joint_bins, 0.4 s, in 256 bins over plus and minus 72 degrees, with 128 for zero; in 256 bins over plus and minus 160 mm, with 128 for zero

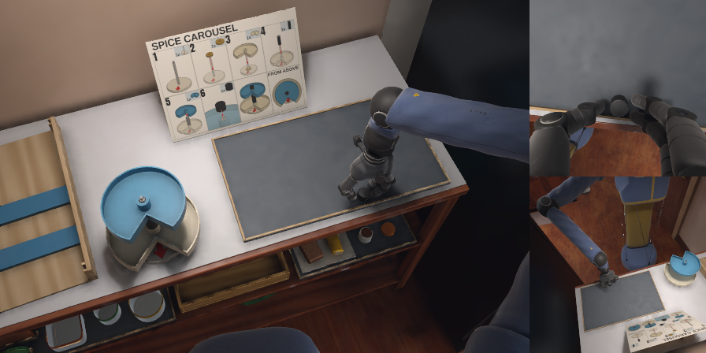R joints 89 49 -115 96 -64 -3 -146, 752 -375 40, 0 0 -100, 22 -98 0, 42, tips 0 -33 176, 15 32 178, -15 31 178. Torso joints 842. Base. Camera 74 -7 1339, 50 -7 -86, -15 -99 0

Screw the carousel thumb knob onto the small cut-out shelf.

127 128 128 127 129 128 128 67 128 129 128 128 126 128 128 126 128 128 128 128 128
